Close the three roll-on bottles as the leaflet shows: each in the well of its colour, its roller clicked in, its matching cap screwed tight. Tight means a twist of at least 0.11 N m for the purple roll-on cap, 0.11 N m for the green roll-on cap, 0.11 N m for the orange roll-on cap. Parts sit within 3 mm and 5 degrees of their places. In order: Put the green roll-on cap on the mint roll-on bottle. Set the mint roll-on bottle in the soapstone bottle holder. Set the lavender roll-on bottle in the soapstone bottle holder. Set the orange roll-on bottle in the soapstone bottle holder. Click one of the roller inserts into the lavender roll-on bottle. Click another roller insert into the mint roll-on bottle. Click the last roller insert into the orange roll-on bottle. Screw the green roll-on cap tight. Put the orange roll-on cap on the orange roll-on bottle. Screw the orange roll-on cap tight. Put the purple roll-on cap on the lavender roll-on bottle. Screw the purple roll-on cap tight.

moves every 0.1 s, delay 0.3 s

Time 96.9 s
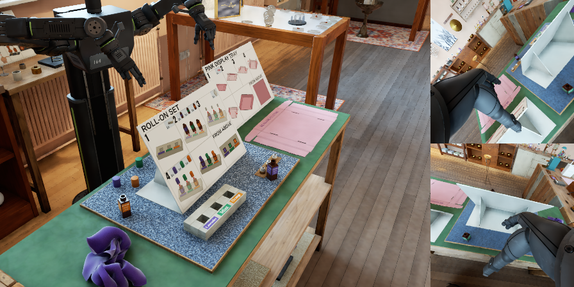C531 R431624572520586547566524429080t513489603i520589604m505590605r491534555l482533550e330583561 L489613625500600500428500570060t513511603i513412604m505463562r492466556l482467550e477573718

R522448508586534492500e495524493
R520450486592536497500e494524494
R516459463596538501500e493524495
R512475444599539505500e493523496
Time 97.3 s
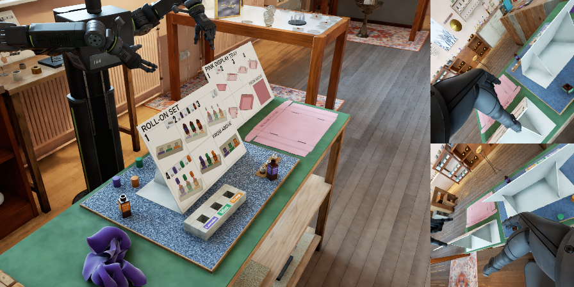C531 R440611589551521584554568451080t513489603i520589604m505590605r491534555l482533550e329588559 L489613625500600500428500570060t513511603i513412604m505463562r492466556l482467550e477573718

R505497432601539508500
R497521428601539511500
R489544432599538513500e491522498
R481563443596538516500e491520499
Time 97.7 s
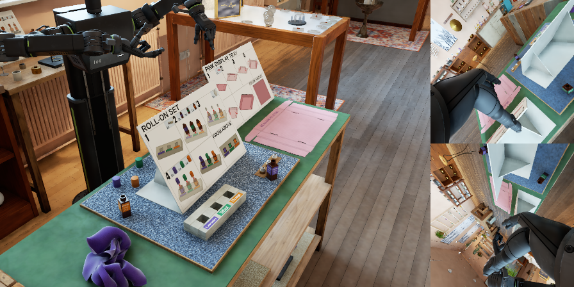C531 R448593578581449529545586524080t513489603i520589604m505590605r491534555l482533550e327596558 L489613625500600500428500570060t513511603i513412604m505463562r492466556l482467550e477573718

R473576459592537518500e491519500
R466581477585536520500e492519500
R462578494577534521500e491515501
R460570508568531522500e493513501
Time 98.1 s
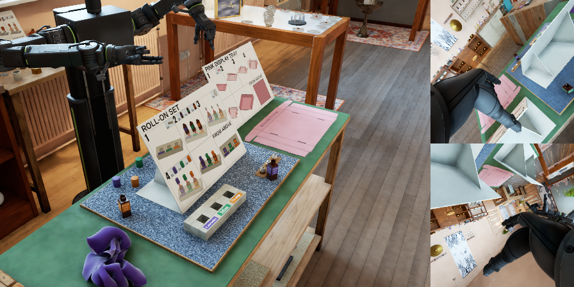C531 R446606551579486440561528574080t513489603i520589604m505590605r491534555l482533550e323603557 L489613625500600500428500570060t513511603i513412604m505463562r492466556l482467550e477573718

R460560518560527523500e495512501
R462547524551522522500e495511501
R465535527543518521500
R469525526535513518500
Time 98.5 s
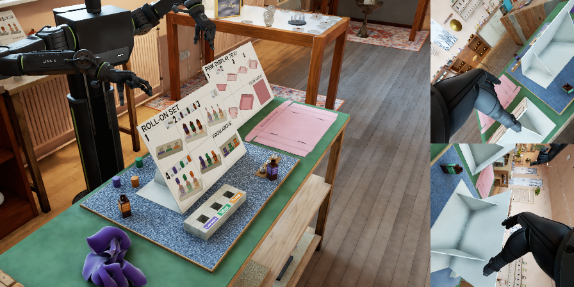C531 R433636545544568441587484546080t513489603i520589604m505590605r491534555l482533550e320609557 L489613625500600500428500570060t513511603i513412604m505463562r492466556l482467550e477573718

R475516523527509515500
R482510518519506511500
R489505512512504507500
R494502506506502504500
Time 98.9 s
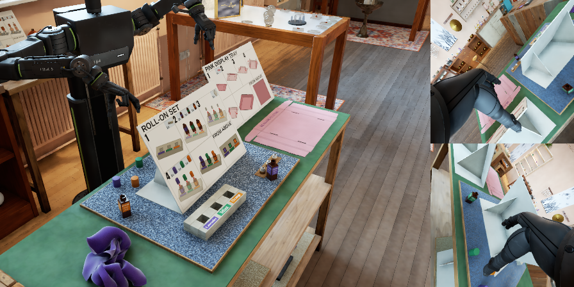C531 R419652555512598482598491515080t513489603i520589604m505590605r491534555l482533550e317612558 L489613625500600500428500570060t513511603i513412604m505463562r492466556l482467550e477573718

hold
hold
R500499501
hold
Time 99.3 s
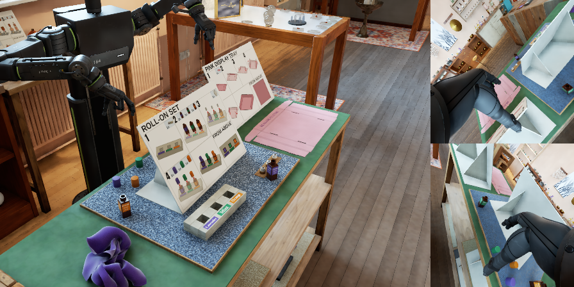C531 R414655560501600499600500508080t513489603i520589604m505590605r491534555l482533550e316612558 L489613625500600500428500570060t513511603i513412604m505463562r492466556l482467550e477573718

hold
hold
hold
R499499502
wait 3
R502503498500497500500t500502501i500495501m500498500
